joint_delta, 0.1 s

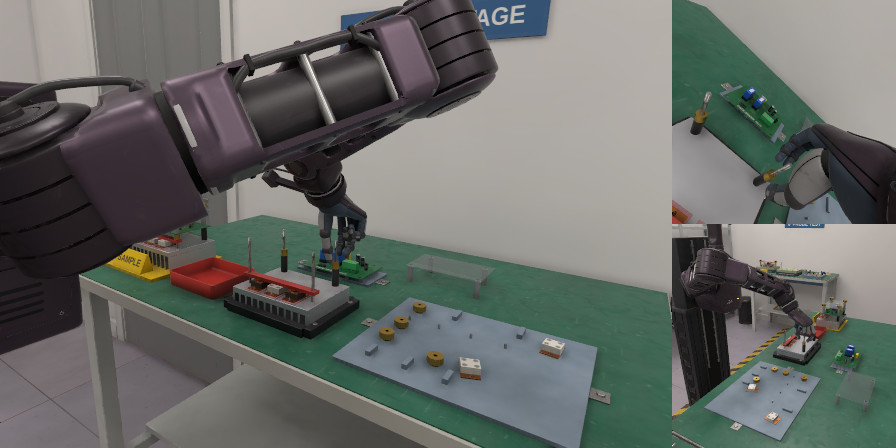R joints 116 34 -122 115 62 -60 91, 520 -79 100, 0 0 -100, 100 1 0, 26, tips 12 20 105, 20 59 105, 5 59 105, -9 34 55, -18 34 49. Torso joints 564. Base. Camera -59 -476 324, 80 55 -24, 57 -82 2

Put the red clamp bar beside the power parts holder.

R533505514496549491466501t500500500i500500500m500500500r500500499l501500499 B500500500
